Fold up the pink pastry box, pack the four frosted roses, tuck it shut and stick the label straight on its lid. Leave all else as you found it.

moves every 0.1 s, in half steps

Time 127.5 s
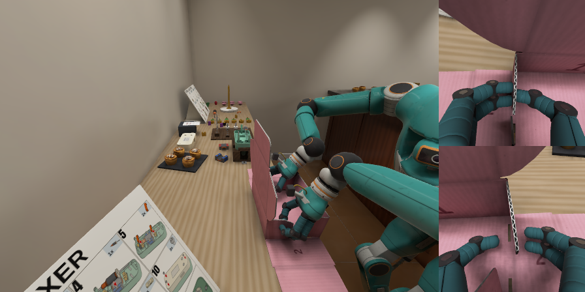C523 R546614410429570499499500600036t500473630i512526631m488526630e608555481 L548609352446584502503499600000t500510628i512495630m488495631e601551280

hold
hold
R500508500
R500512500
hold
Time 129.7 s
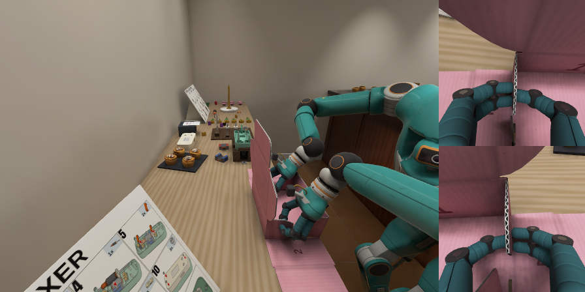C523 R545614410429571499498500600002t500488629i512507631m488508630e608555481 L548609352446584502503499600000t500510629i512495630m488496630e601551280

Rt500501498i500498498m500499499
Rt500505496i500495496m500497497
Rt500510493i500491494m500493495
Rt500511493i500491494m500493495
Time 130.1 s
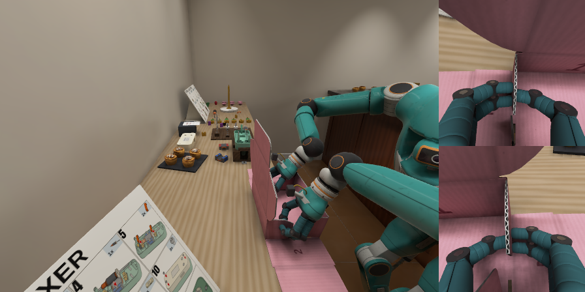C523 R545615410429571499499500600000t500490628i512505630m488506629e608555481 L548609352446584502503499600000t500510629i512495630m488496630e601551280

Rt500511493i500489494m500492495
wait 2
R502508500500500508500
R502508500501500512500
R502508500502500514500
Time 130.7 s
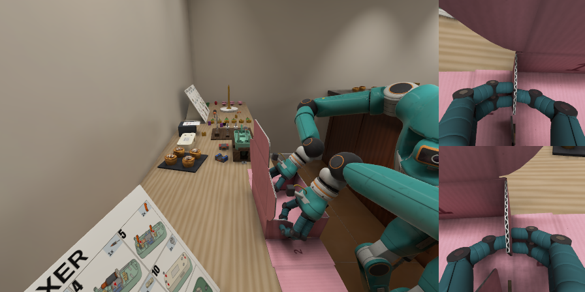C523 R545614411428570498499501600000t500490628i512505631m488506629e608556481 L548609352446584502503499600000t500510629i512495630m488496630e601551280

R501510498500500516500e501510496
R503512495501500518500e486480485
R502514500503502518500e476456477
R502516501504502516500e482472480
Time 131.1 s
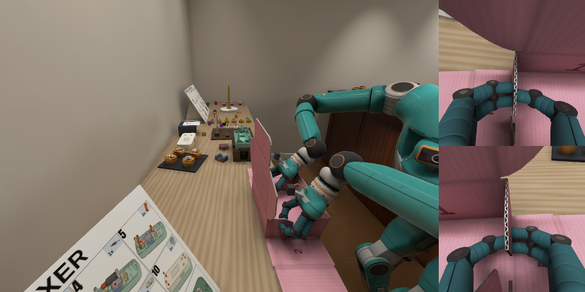C523 R545613410425566498498502600000t500490629i512505631m488506629e605548479 L548608352446584502503499600000t500510629i512495630m488496630e601550280

Re493504487
hold
hold
hold
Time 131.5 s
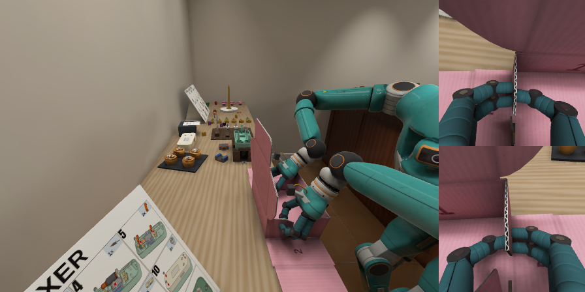C523 R545613410425566498498501600000t500491629i512505631m488506629e605546479 L548608352446584502503499600000t500510629i512495630m488496630e601550280

R500516500503502512500t500507496i500493496m500494497
R502516500502502508500t500502499i500498499m500499499
R502516501503502505500t500499500i500501500m500501500
R500514502503502505500t500498500i500502500m500503500
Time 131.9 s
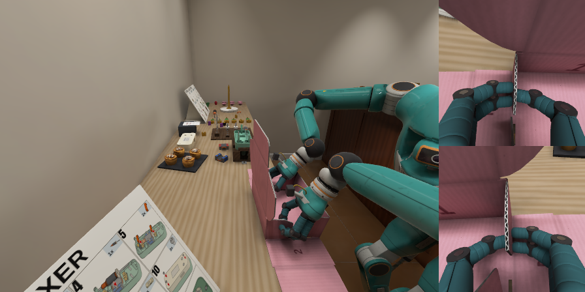C523 R545614410427569497498502600001t500489630i512507632m488507630e605545479 L548609352446584502503499600000t500511629i512496630m488496630e601551280

R500512502505502505500t500497499i500503499m500504499
R500512500505502503500t500495500i500507500m500506500
R496510499t500493500i500509500m500507501
R492510500t500496500
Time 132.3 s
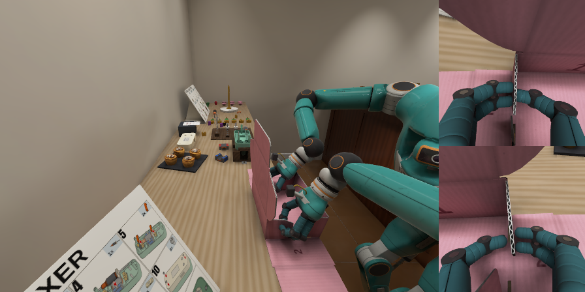C523 R545614410428570498498501600013t500483629i512514631m488513630e604545478 L548609352446584502503499600000t500511629i512496630m488496630e601551280

R490508501i500504499
R489508499m500503501
R487508499
R487508499501502504500m500503501
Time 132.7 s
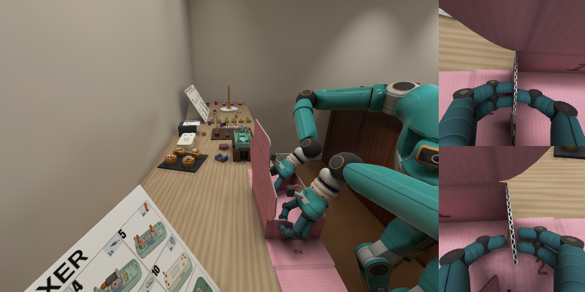C523 R543614411428569498498500600016t500482629i512516630m488515629e604545478 L548609352446584502503499600000t500511629i512496630m488496630e601551280

hold
Rm500503502
hold
Rm500503503
Rt500504500i500496500m500499502
R498508499t500505500i500495500m500497501
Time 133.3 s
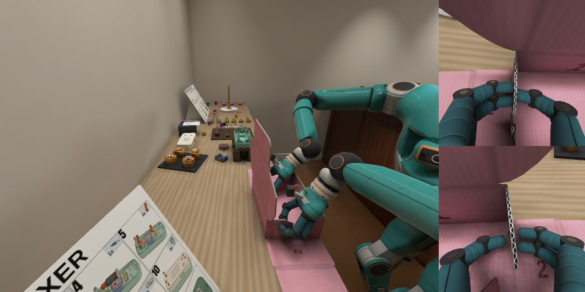C523 R542614410427569498498501600015t500483629i512516630m488515629e604545478 L548609352446584502503499600000t500511629i512496630m488496630e601551280

R496508499m500496501
R495508497t500504500i500495500m500496501
Ri500495500m500496501
R497508497t500503500i500495500m500496501
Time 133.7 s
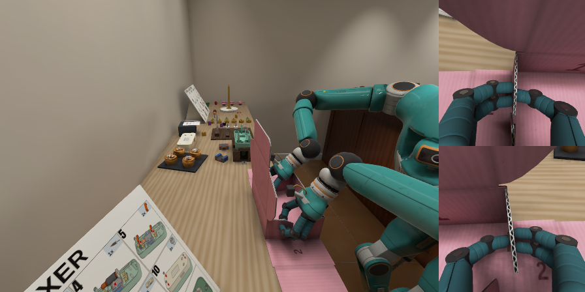C523 R542614411427568498498500600005t500488629i512510631m488511630e604545477 L548609352446584502503499600000t500511629i512496630m488496630e601551280

Rt500503500i500495500m500496501
Rt500504500i500496500m500496501
R499508496t500499500i500501500m500496501
R499508496500502500500t500498500m500499501 L498502500500500500500
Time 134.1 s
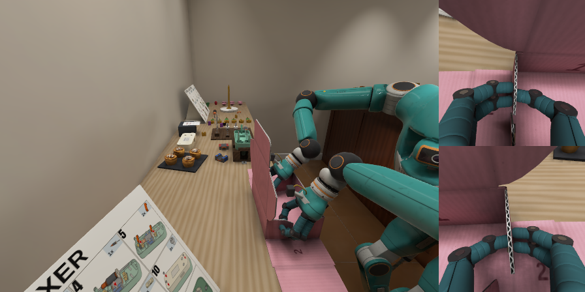C523 R541614411427568499498500600000t500490630i512507631m488508630e604545477 L548609352446584502503499600000t500511629i512496630m488496630e601551280

Rt500501499i500497499
Rt500503499i500497499
hold
L498500500500500500500
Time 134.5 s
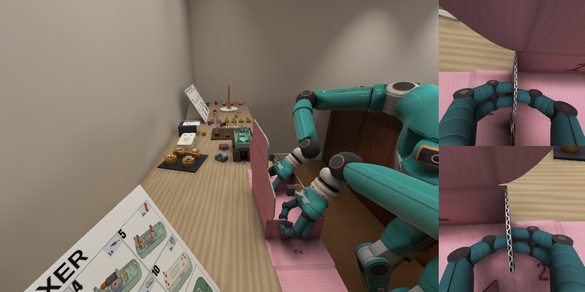C523 R541614410427568498498500600000t500490629i512507631m488508630e604545477 L548608352445584502503499600000t500511629i512496631m488496630e601551280

hold
Rm500499500 L500502500
hold
Lt500490495m500513490
Rt500506496i500494496m500496498 Lt500495498i500504498m500506496
Rt500510493i500490494m500493496 Lt500501500i500500501m500500501
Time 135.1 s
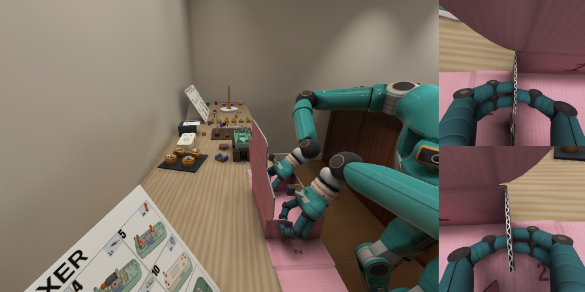C523 R541614410427568498498500600000t500491629i512507631m488508630e604545477 L548608352445584502503499600000t500511629i512495631m488496630e601551280

Rt500511492i500489493m500491495 Lt500502500i500498500m500498500
Rt500511493i500489494 Lt500503500i500497500m500497500
Rm500492496 Lt500503499i500496499m500496499
L498502499t500509500i500488500m500489500
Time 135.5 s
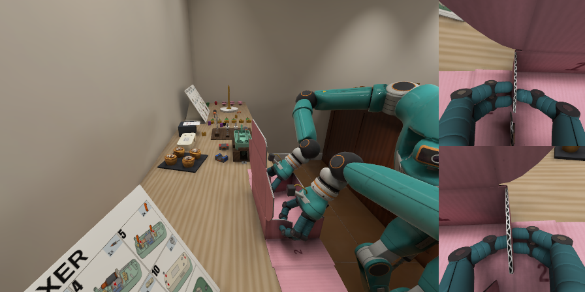C523 R541614410427568498498501600000t500492628i512506630m488507629e604545477 L548608352445584502503499600004t500514629i512493631m488493630e601551280

Lt500515500i500482499m500482500
Lt500519504i500478503m500476504
Lt500518509i500478508m500478508
Lt500511506i500485507m500485507
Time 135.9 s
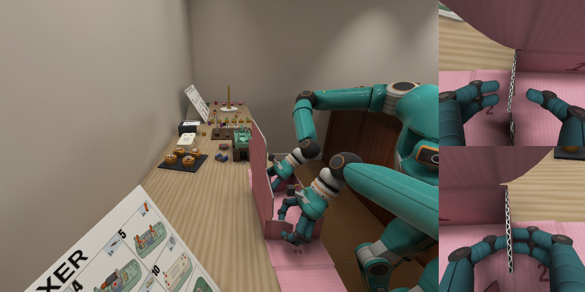C523 R541614410427568498498501600000t500492628i512506630m488507629e604545477 L548608352445584502503499600045t500533633i512471634m488470634e602551280

Lm500492504
Li500497501
hold
hold
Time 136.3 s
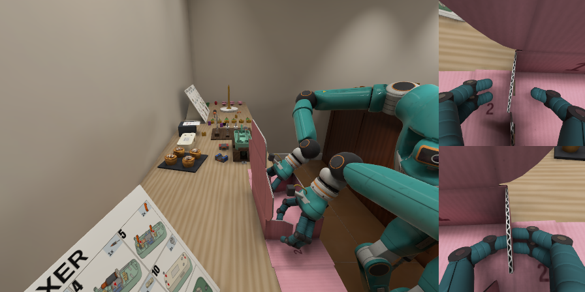C523 R541614410427568498498501600000t500492628i512506630m488507629e604545477 L547608352445584502503499600058t500538637i512463638m488463638e602551280

hold
Lt500501501
hold
Lt500501501
L504486499499502496500
L512466497
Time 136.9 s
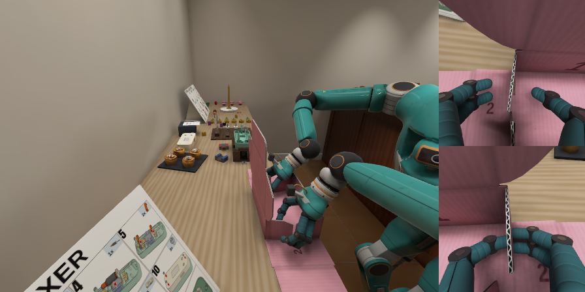C523 R541614410427568498498501600000t500492628i512506630m488507629e604545477 L548607352446584502503499600059t500539638i512462638m488462638e601550280

L520452491501494498500
L529452484508486498500
L537458474516472500500
L546470463523458500500
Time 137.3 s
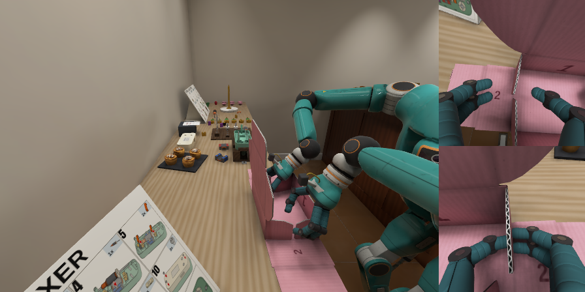C523 R541614410427568498498501600000t500492628i512506630m488507629e604545477 L554597349447585502492493599060t500539638i512462638m488462638e604545275

L553478458529448499500
L557482455531442500500
L554486451531440500500
L547492451533440500500
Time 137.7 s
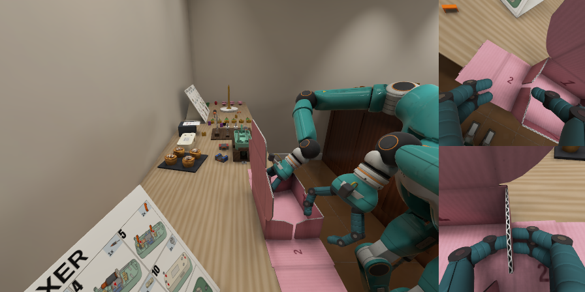C523 R541614410427568498498501600000t500492628i512506630m488507629e604545477 L566593339446584499454472584060t500539638i512462638m488462638e611546266

L539500451533440500500e539498459
L528510449533440500500
L516520450533440500500
L507530449533440500500
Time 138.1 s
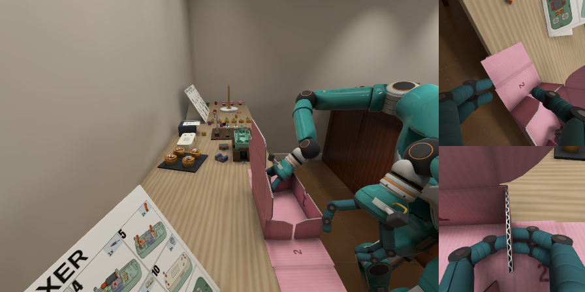C523 R541614410427568498498501600000t500492628i512506630m488507629e604545477 L573594328448585496423455546060t500539638i512462638m488462638e620547257

L499536449533440500500
L493540450531442500500
L493548456526450506500
L493558465517460510500
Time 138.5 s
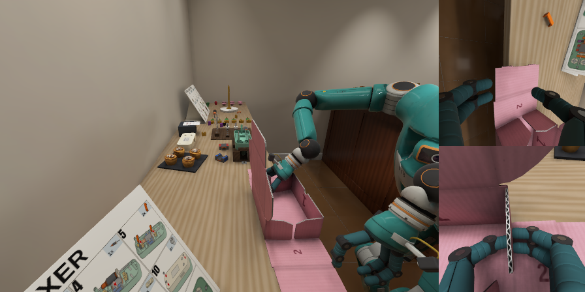C523 R541614410427568498498501600000t500492628i512506630m488507629e604545477 L572603318449586494414448500060t500539638i512462638m488462638e629550251

L494568477508470515500e516540496
L497574486501480520500
L499558494498490517500
L500526498
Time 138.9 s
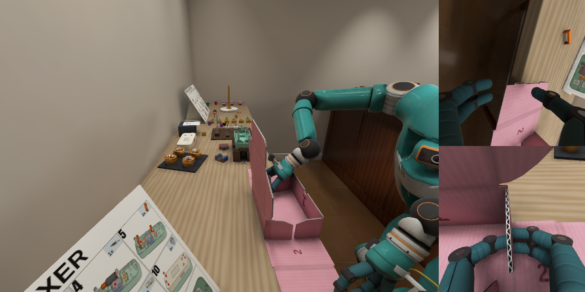C523 R541614410427568498498501600000t500492628i512506630m488507629e604545477 L571617314440579488422439484060t500539638i512462638m488462638e632560251

hold
hold
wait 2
L500500500
L502498500
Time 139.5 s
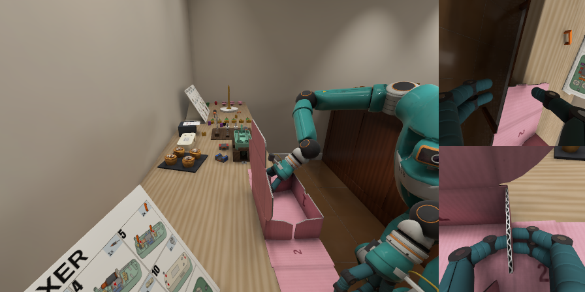C523 R541614410427568498498501600000t500492628i512506630m488507629e604545477 L571617314440579488423439485060t500539638i512462638m488462638e632561251

hold
hold
Ri500488493m500493497 L494500501
L474500503500498500500
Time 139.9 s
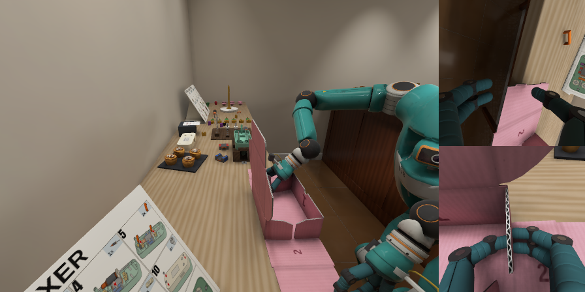C523 R541614410427568498498501600000t500492628i512506630m488507629e604545477 L571617314440579488423439485060t500539638i512462638m488462638e632560251

L456496505
L460486504500498500500
L474474503500496500500
L486458502500494500500
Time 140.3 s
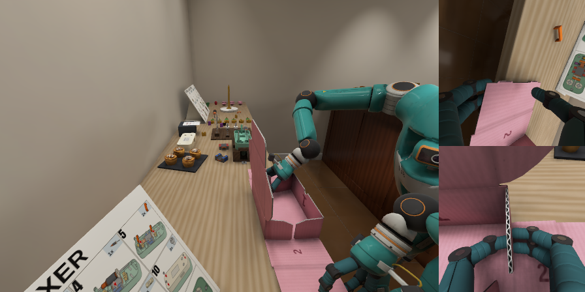C523 R541614410427568498498500600000t500492629i512506630m488507629e604545477 L563613315440579486423438483060t500539638i512462638m488462638e628561254

L495444503500494500500
L499434511502492500500e477470508
L499428519501490498500m500500501
L495428530503488489500
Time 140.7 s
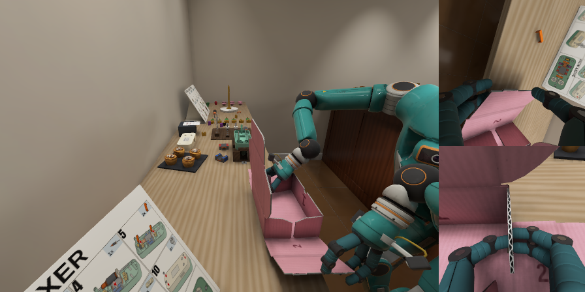C523 R541614410427568498498501600000t500492629i512507630m488507629e604545477 L563598317442580483424440477060t500539638i512462638m488461639e623555256

L496432542507488480500
L495446553509494471500m500501500e443476550
L493462560511504464500e446464547
L489476563511520464500e456470544
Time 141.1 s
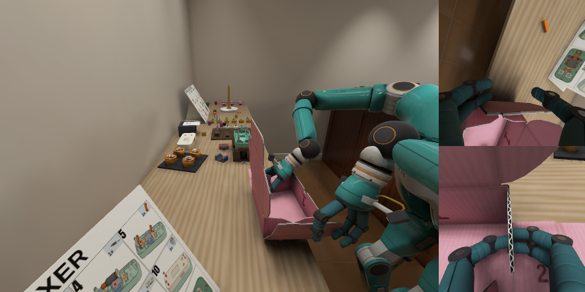C523 R541614410427568498499501600000t500492628i512507630m488507629e604545477 L562588329462592488412460474060t500539638i512462638m488461639e611550266

L489486563509532469500m500501499
L493492560506542482500m500501499
L495498555502550493500
L496502540500552502500
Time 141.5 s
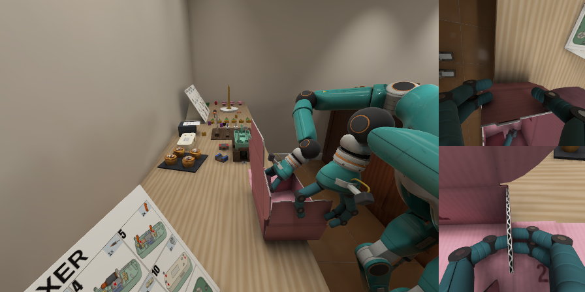C523 R541614410427568499499501600000t500492629i512506630m488507629e604545477 L561587341471596501404471504059t500539638i512462638m488463638e605548273

L497504530500554508500
L497506521501554510500
L496506516501552510500
L495506512499552511500
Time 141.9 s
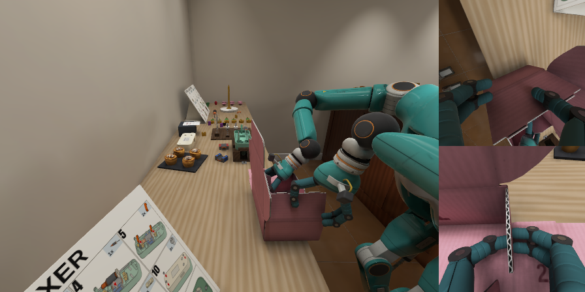C523 R541614410427568499499500600000t500492629i512506630m488507629e604545477 L560588346467593513416464540059t500539638i512462638m488463638e607549271

L494506510497552513500m500499500e513512486
L492506510495552514500
L490506511495552514500
L488508509495552514500
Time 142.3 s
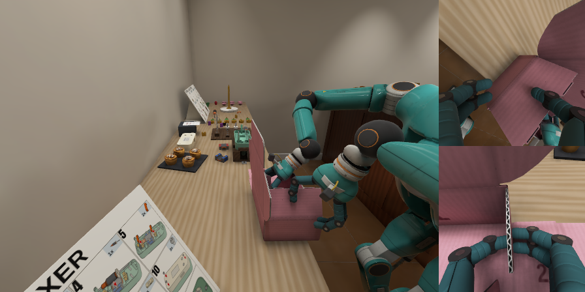C523 R541614410427568499499500600000t500492629i512506630m488507629e604545477 L558589349465591524441459570059t500538637i512462638m488462638e609551268

L488512509495554514500t500501500
L488514511495554514500
L488514511496552516500t500502500
L488516509494550516500
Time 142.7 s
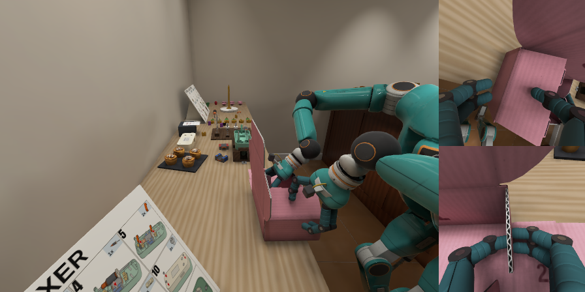C523 R541614410427568499499500600000t500492629i512506630m488507629e604545477 L556591351466588533473457586059t500538637i512462638m488462638e611552266

L489518507492550518500
L489520505490552519500
Rt500510494i500488492 L488518503490548519500
L492512502493528512500
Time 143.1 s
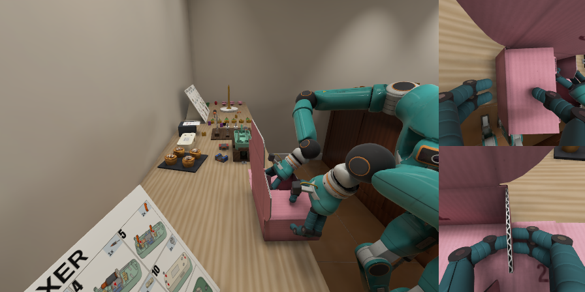C523 R541614410427568499499500600000t500492629i512506630m488507629e604545477 L554594352468585541515462591061t500540637i512462638m488462638e612554266

L498508500497510505500t500501501
L500504500
Lt500500501
L500504500
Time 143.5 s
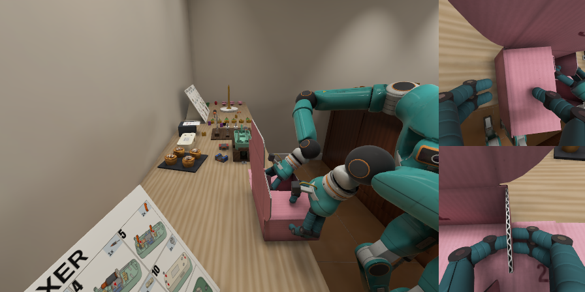C523 R541614410427568499499500600000t500492629i512506630m488507629e604545477 L554595352468585541517462591061t500540638i512462638m488462638e613554265

L500516506502500501500
L500528515505502503500
L499526521501502506500
L496520524498500507500
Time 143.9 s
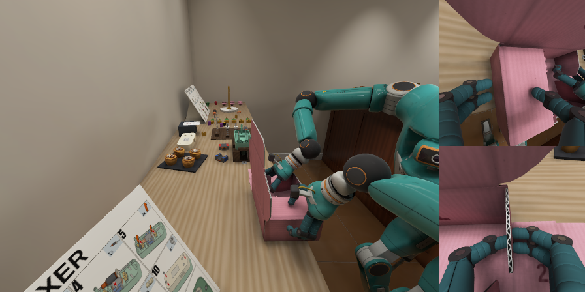C523 R541614410427568499499500600000t500492629i512506630m488507629e604545477 L554599356466583543519461590060t500540638i512462638m488462638e613557266

L491516521492496508500
L488516519487492507500t500499500
L489518515481490507500
L488520509477488508500
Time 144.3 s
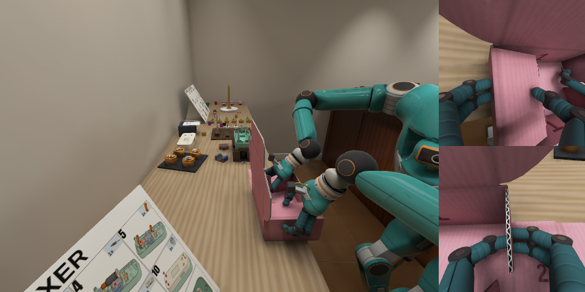C523 R541614410427568499499500600000t500492629i512506630m488507629e604545477 L552602359460585534517470594060t500539638i512462638m488462638e609559272

L491514504483492506500
hold
Lm500501501
hold
L498502500500500498500m500505494
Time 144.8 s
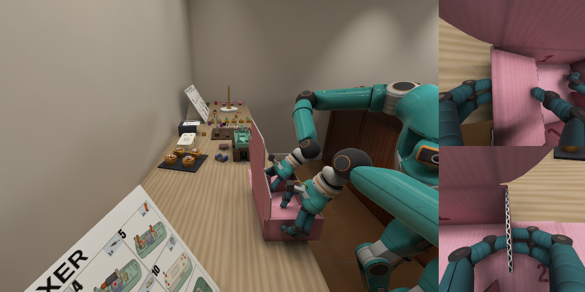C523 R541614410427568499499500600000t500492629i512506630m488507629e604545477 L551604359456586527514477596061t500539638i512462638m488461639e606559275

L498508500498498499500t500495499i500504500m500504499
L496514501493496498500i500505499
L496518501491496498500t500494498
L496518501491496498500t500496499m500503501
